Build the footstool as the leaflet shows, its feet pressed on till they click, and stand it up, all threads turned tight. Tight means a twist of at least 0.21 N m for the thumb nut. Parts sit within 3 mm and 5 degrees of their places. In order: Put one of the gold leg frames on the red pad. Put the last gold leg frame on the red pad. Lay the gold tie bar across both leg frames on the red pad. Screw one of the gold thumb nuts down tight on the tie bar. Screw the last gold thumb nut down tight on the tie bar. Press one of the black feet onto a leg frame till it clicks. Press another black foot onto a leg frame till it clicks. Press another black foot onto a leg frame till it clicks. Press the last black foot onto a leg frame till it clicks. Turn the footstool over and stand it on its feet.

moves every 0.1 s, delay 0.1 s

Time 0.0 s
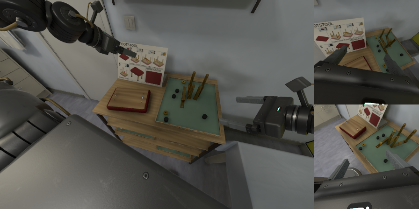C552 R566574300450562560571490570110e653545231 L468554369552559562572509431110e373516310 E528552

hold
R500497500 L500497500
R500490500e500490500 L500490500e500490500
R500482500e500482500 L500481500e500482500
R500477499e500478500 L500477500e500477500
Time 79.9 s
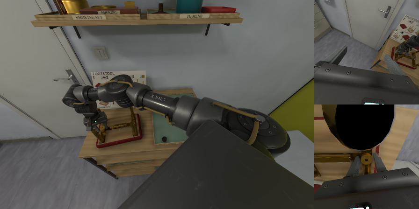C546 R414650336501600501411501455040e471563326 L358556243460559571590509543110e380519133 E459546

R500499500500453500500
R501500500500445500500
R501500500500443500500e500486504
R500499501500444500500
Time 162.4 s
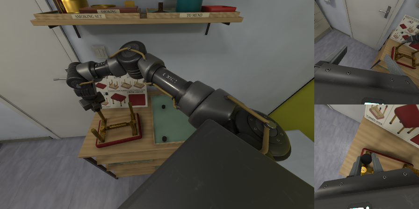C546 R408623355476594524571500571029e483540341 L358555243460559571590509543110e381518133 E459546

hold
hold
R500500501500500500517
hold
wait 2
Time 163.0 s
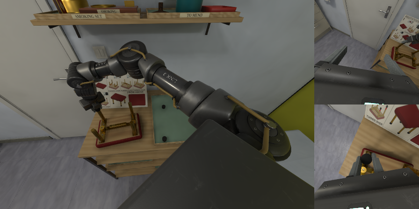C546 R408623355475594524571500571037e483540341 L358555243460559571590509543110e381518133 E459546

hold
hold
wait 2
R501497500
R501494499500500500504
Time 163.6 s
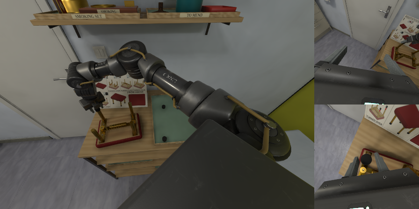C546 R408623355476594524571500571046e483540341 L358555243460559571590509543110e381518133 E459546

R505490496
R510488491500501500500
R518487484
R526490479500502500500
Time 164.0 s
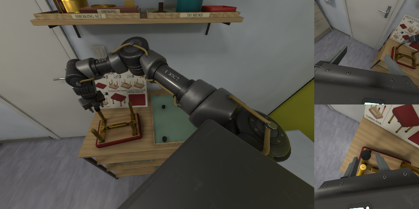C546 R411619353476594525571500570050e485537342 L358555243460559571590509543110e381518133 E459546

R535496478499503499500
R543502482499503499500
R548508493500503500500
R551511503500503500500
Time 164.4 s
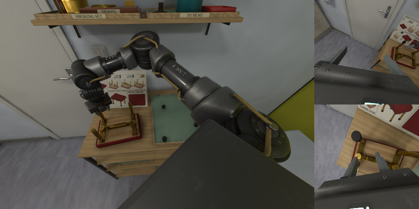C546 R426618345477594525574500568050e493534348 L358555243460559571590509543110e381518133 E459546

R554513511499503499500e540503524
R554514515499503499500e542503522
R555515517500503500500
R555515517500503500500
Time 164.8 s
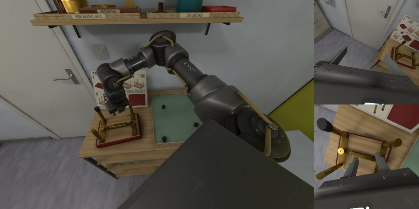C546 R447623349478594526576500565050e509535358 L358555243460559571590509543110e381518133 E459546

R554514518500504499500
R554515518500504499500
R554515517500503500500
R554515517499503500500e557511509
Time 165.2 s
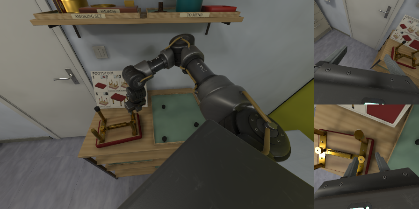C546 R469629357479594527580500561050e529539365 L358555243460559571590509543110e381518133 E459546

R554514517499503500500e557510505
R555514517500503499500e558509501
R555515517500503499500
R552514518500503500500
